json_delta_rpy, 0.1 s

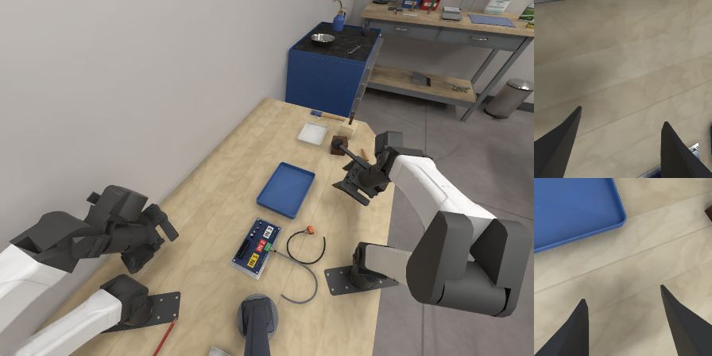R 336 -311 919, 47 7 -88, 67 -67 31, 68. L 234 253 932, 41 -15 -90, 46 -82 35, 75. Camera -83 -11 1442, 65 -9 -76, -14 -99 0

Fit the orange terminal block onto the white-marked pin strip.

{"right": {"position": {"x": -6.2, "y": 6.5, "z": -1.5}, "rotation": {"roll": -1.9, "pitch": 1.1, "yaw": 1.9}, "grip": 0.61}}
